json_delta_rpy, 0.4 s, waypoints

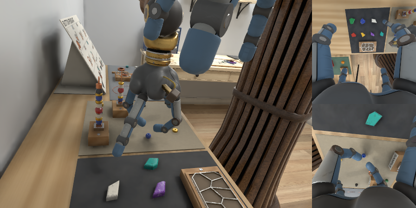R 681 44 35, 0 0 -100, 49 -87 0, 24, tips 0 -21 163, 146 0 158, 0 22 163, -145 0 158. L 753 279 292, 11 -4 -99, 38 -92 8, 195, tips 0 110 179, 110 0 179, 0 -110 179, -110 0 179. Camera 952 411 319, -55 -72 -42, -82 56 12

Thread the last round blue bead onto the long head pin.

{"right": {"position": {"x": -0.2, "y": -0.4, "z": -10.9}, "rotation": {"roll": 0.2, "pitch": -0.3, "yaw": 0.0}, "thumb": {"thumb_x": 0.0, "thumb_y": -0.2, "thumb_z": 0.1}, "index": {"index_x": 0.2, "index_y": 0.0, "index_z": 0.4}, "middle": {"middle_x": 0.0, "middle_y": -0.7, "middle_z": 0.1}, "ring": {"ring_x": -1.4, "ring_y": 0.0, "ring_z": -0.7}}, "left": {"position": {"x": -0.1, "y": -0.1, "z": 0.0}}}
